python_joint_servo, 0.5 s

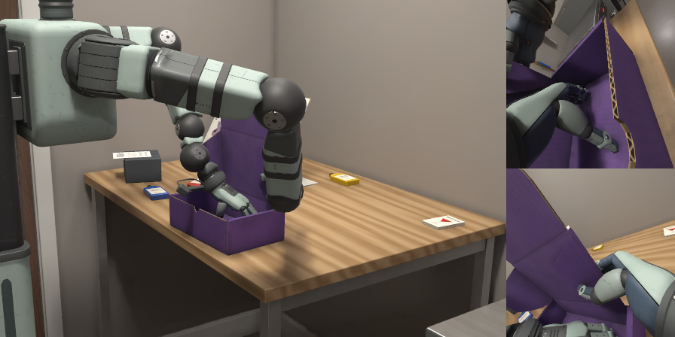R joints 81 43 36 92 -50 -7 -15, 498 -82 908, -7 98 -18, 100 7 -1, 4, tips 13 26 103, 17 41 102, 4 43 102, -10 45 101. L joints 95 -2 33 99 3 30 -56, 424 -53 772, 6 0 -100, -60 80 -4, 81, tips 13 13 103, 18 -90 104, 3 -91 105, -11 -90 102. Torso joints 759. Base. Camera -358 -1296 1307, 54 80 -25, 83 -55 1
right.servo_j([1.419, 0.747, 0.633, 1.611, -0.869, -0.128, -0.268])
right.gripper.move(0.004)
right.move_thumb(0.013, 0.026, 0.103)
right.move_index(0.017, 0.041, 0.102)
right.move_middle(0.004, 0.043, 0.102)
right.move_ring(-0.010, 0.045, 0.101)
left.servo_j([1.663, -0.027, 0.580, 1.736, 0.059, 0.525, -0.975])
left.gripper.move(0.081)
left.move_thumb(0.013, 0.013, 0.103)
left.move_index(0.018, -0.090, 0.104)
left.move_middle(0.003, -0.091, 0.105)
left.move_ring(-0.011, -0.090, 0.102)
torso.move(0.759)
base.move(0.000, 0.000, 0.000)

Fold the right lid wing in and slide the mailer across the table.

right.servo_j([1.420, 0.750, 0.633, 1.607, -0.868, -0.133, -0.262])
right.gripper.move(0.000)
right.move_thumb(0.017, 0.057, 0.087)
right.move_index(0.013, 0.013, 0.086)
right.move_middle(0.005, 0.025, 0.096)
right.move_ring(-0.009, 0.039, 0.099)
left.servo_j([1.633, -0.030, 0.565, 1.713, 0.047, 0.522, -0.986])
left.gripper.move(0.075)
left.move_thumb(0.017, -0.010, 0.107)
left.move_middle(0.003, -0.071, 0.107)
torso.move(0.758)
base.move(0.000, 0.000, -0.001)
